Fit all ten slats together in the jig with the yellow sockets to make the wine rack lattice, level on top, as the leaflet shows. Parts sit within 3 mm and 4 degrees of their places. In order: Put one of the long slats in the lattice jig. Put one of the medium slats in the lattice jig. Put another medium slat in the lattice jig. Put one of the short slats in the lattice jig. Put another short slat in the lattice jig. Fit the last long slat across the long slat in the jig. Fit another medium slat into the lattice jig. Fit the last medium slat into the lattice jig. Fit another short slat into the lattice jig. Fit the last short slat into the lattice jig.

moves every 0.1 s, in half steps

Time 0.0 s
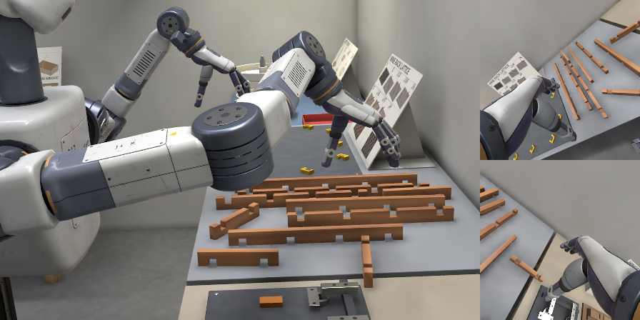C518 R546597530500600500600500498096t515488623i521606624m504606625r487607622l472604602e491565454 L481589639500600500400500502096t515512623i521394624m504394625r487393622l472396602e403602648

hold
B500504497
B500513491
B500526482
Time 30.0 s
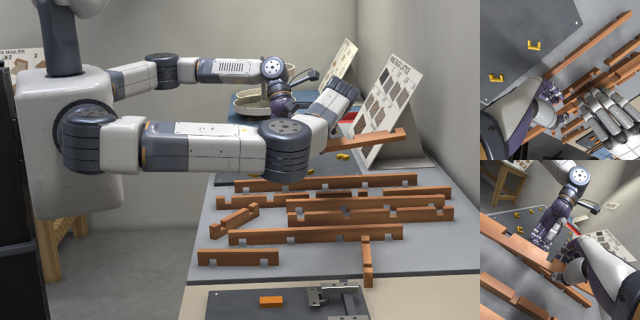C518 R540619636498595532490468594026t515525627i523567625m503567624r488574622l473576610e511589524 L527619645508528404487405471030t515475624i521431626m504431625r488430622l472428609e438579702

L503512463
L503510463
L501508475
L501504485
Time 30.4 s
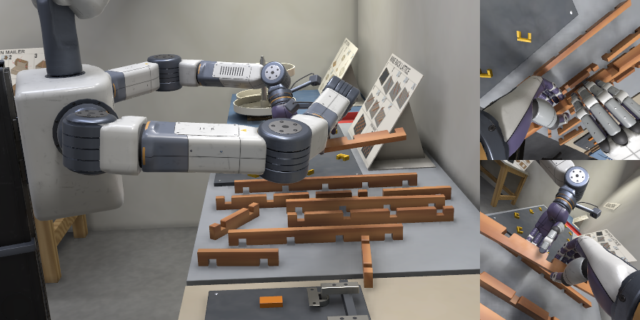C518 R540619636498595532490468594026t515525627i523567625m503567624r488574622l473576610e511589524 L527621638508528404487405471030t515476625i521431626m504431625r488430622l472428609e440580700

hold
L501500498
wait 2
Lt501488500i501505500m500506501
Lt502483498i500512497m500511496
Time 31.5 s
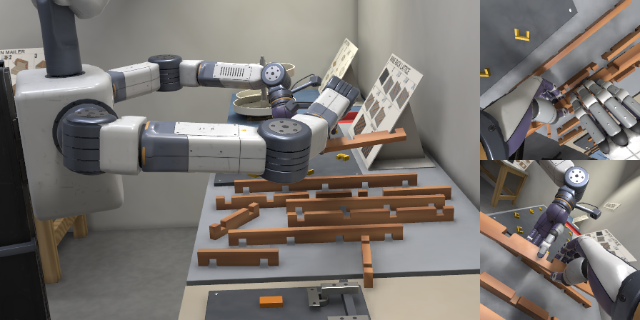C518 R540619636498595532490468594026t515525627i523567625m503567624r488574622l473576610e511589524 L527622637508528404487405471010t516464625i522438624m504439623r488430622l472428609e440580700

Lt501476491
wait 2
Rt500512498i500495499m500495498
Rt501500500i500499500m500499500
Rt500498500i500502500m500502500r500502500l500502500
Rt500497499i500504500m500504500r500505500l500505500
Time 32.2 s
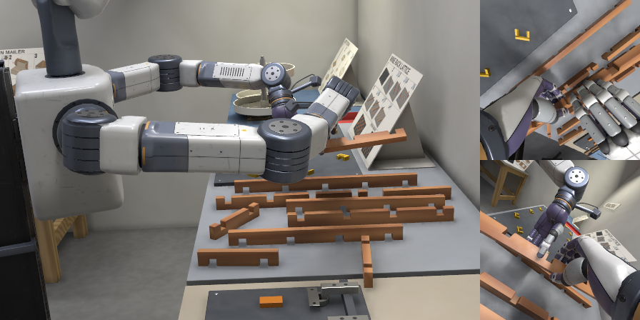C518 R540619636498595532490468594030t515523627i523568626m503568624r488574622l473576610e511589524 L527622637508528404487405471010t516464625i522438624m504439623r488430622l472428609e440580700

Rt500489498i500511500m500510500r500510500l500511500
Rt500486498i499513500m500514501r500512500l500511500
Rt500492499i498507500m501508501r500506500
Rt500499499i498501500m501502501r500498500l500499500
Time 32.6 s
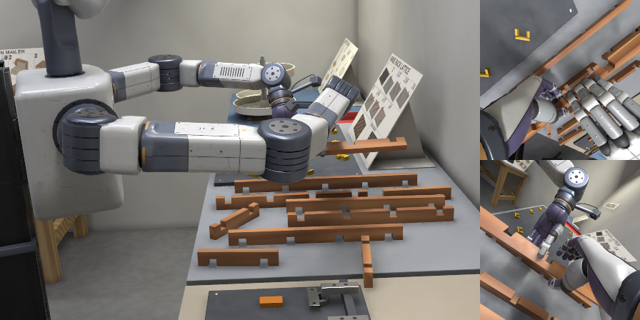C518 R540619636498595532490468594054t515511625i522580626m503581625r487586622l473589609e511589524 L527622637508528404487405471010t517463625i522437625m504439623r488430622l472428609e440580700

Rt500503500r500494500l499496500
Rt500502500m500499500l500494500
hold
Rt500501500
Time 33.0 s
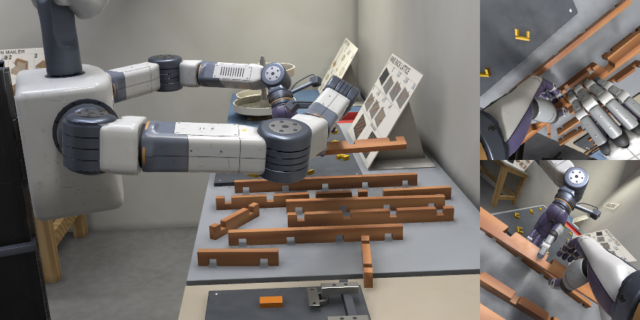C518 R540619636498595532490468594051t515513625i521579626m504579625r488580622l473582609e511589524 L527622637508528404487405471010t517463625i522437625m504439623r488430622l472428609e440580700

R499486496
R500462487
R500442481
R502436477
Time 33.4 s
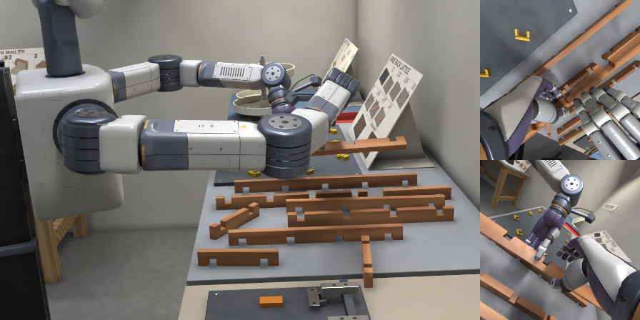C518 R540612634498595532490468594050t515514625i521579626m504579625r488580622l473582609e512585523 L528622637508528404487405471010t517463625i522437625m504439623r488430622l472428609e440580700

R499448474497500501500
R498470465496502501500
R495490449494506500500
R493494432493510502500
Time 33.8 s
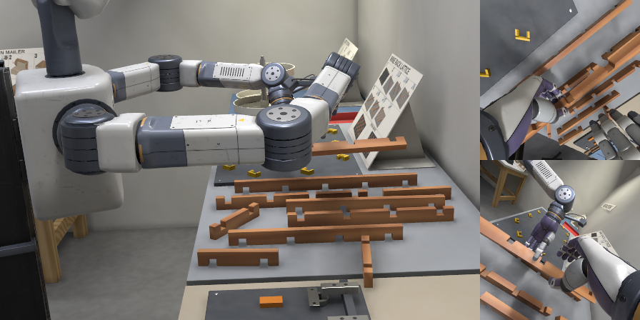C518 R540605627499596530492470595050t515514625i521579626m504579625r488580622l473582609e512581516 L527622638508528404487405471010t517463625i522437625m504439623r488430622l472428609e440580700

R492492410490512503500
R490490392489514502500
R488490379487516502500
R485490376486516503500
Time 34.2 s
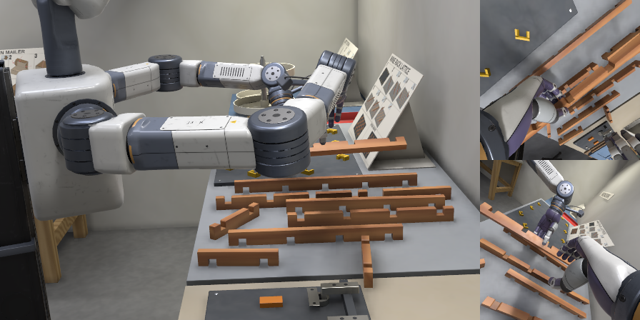C518 R538604609500597524501476597050t515514625i521579626m504579625r488580622l473582609e508577497 L528622637508528404487405471010t517463625i522437625m504439623r488430622l472428609e440580700

R485488376486516503500
R487490376484516503500
R488490374484516503500
R487490376484516503500
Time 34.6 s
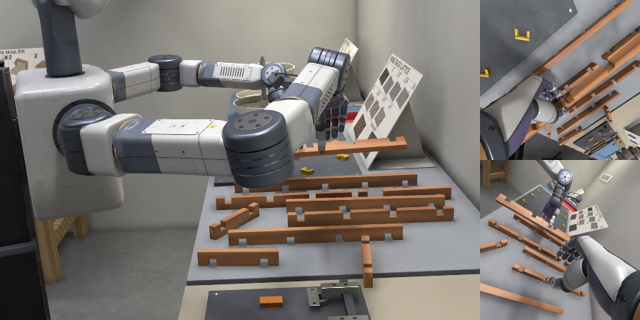C518 R535602580501599513514487598050t515514625i521579626m504579625r488580622l473582609e499574478 L527622638508528404487405471010t517463625i522437625m504439623r488430622l472428609e440580700

R489490383486516503500
R491490390487516502500
R491492406489512502500
R492492423490510503500
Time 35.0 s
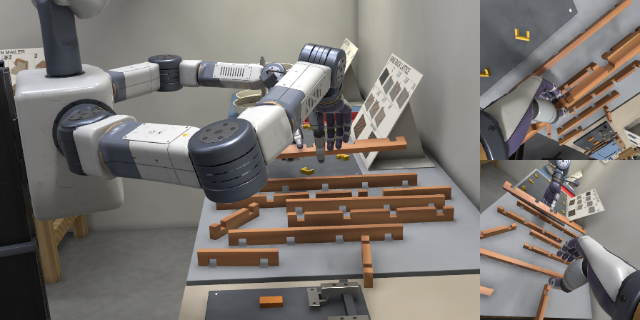C518 R533600557501600504525496597050t515514625i521579626m504579625r488580622l473582609e488573464 L527622637508528404487405471010t517463625i522437625m504439623r488430622l472428609e440580700

R493494442493506502500
R497496461496504501500
R500498477496504501500
R499500491497502501500
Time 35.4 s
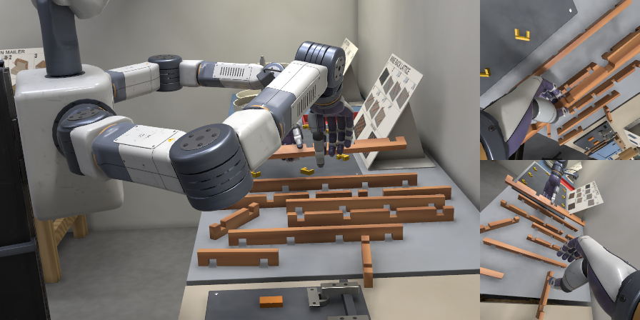C518 R532599548500600501529499596050t515514625i521579626m504579625r488580622l473582609e483574459 L527622637508528404487405471010t517463625i522437625m504439623r488430622l472428609e440580700

hold
hold
hold
L490498511506496500500
Re500502500 L479498524510494502500e475478516
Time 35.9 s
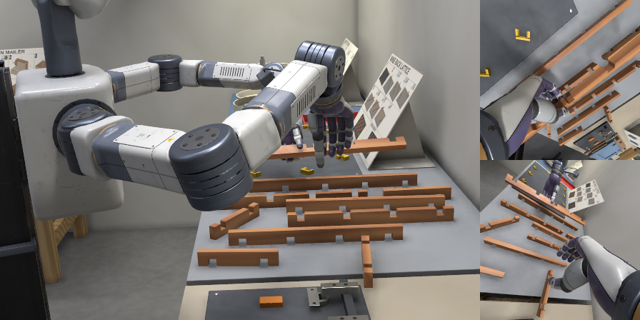C518 R532599548500600500529500596050t515514625i521579626m504579625r488580622l473582609e483574459 L527622638509529405487406470010t517463625i522437625m504439623r488430622l472428609e439579701

L464496540516490502500
L456494552521486501500
L448494568526482503500
L443496582530480505500
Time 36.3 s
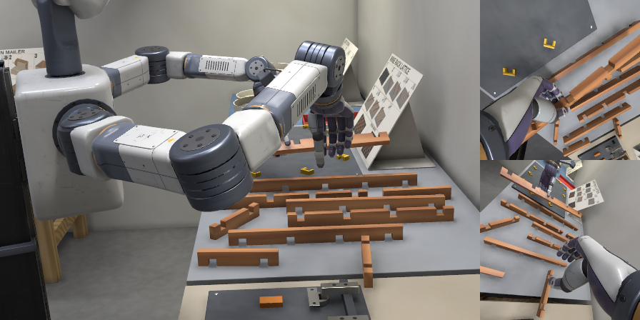C518 R532599548500600500529500596050t515514625i521579626m504579625r488580622l473582609e483574459 L519622649517542411492411456010t517463625i522437625m504439623r488430622l472428609e429574706

L445494589534478506500
L448494592533478508500e440468519
Re498494499 L455494594533478508500
L461496597533478510500
